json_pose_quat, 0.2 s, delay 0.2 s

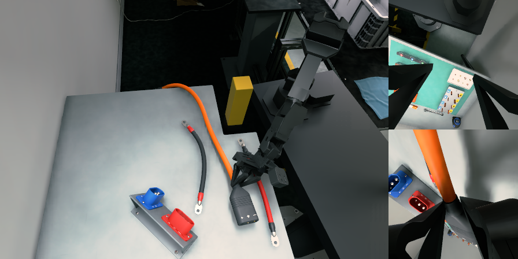R 432 -137 77, 60 31 -73, -79 11 -60, 24. L 301 470 300, 0 1 -100, -3 100 1, 66. Camera 651 110 835, -16 -53 -84, -97 25 2
{"right": {"position": [0.432, -0.137, 0.077], "rotation": [0.349, -0.656, 0.660, -0.109], "gripper": 0.024}, "left": {"position": [0.301, 0.470, 0.300], "rotation": [0.000, -0.013, 1.000, 0.005], "gripper": 0.066}}

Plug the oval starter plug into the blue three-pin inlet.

{"right": {"position": [0.434, -0.121, 0.107], "rotation": [0.408, -0.620, 0.633, -0.222], "gripper": 0.013}, "left": {"position": [0.301, 0.471, 0.300]}}
